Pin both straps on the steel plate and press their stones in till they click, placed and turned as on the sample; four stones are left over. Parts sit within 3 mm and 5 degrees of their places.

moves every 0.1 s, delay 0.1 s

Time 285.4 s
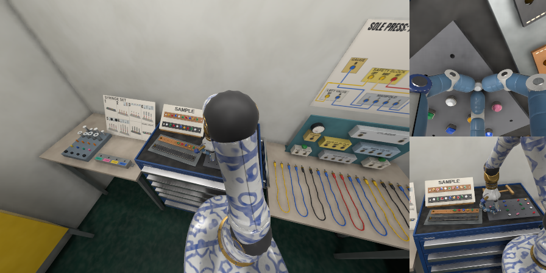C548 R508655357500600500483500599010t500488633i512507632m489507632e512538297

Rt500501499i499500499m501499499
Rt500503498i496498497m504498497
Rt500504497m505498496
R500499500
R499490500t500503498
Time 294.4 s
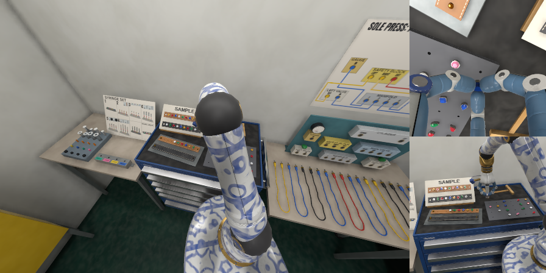C548 R503642378500600500536500593008t500488633i510506633m489506633e504544305

R441500503500499501500
R441500503
R440500503e473516502
R440500503501499500500
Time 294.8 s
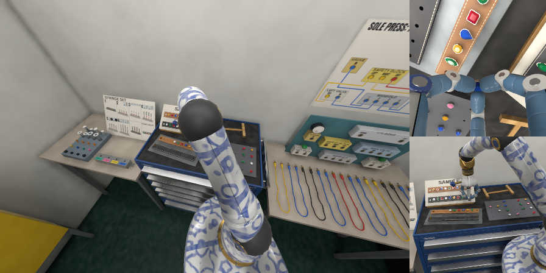C548 R481641379500600499536500593008t500488633i510506633m489506633e497548306

R444502503
R449506503
R459512503500499501500
R473517502
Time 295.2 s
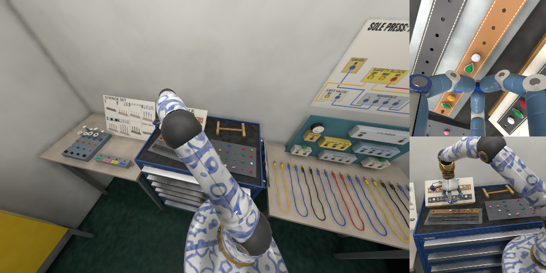C548 R457643380501600500535500594008t500488633i510506633m489506633e486557307

R487514501
R495507500
hold
hold
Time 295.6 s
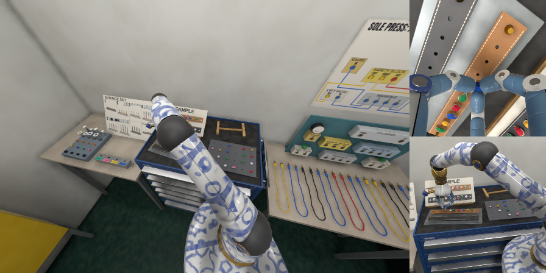C548 R450648380500600500534500594008t500488633i510506633m489506633e482562310

hold
hold
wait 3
R501503501
R501507501500501500500
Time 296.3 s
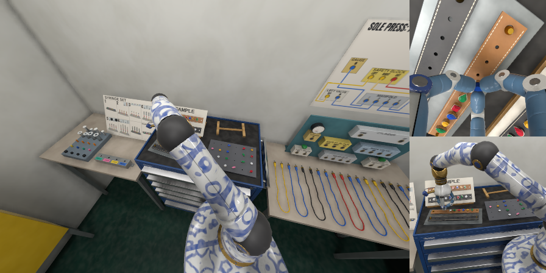C548 R450648380500600500534500594008t500488633i510506633m489506633e482562309

R500510500
R500509500
R500506500
hold
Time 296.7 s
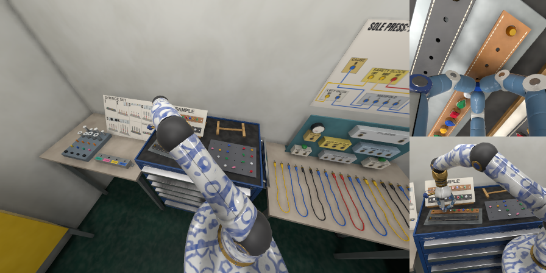C548 R450652380500600500535500594008t500488633i510506633m489506633e482563310

hold
hold
R500503500
R500508500
R500510500
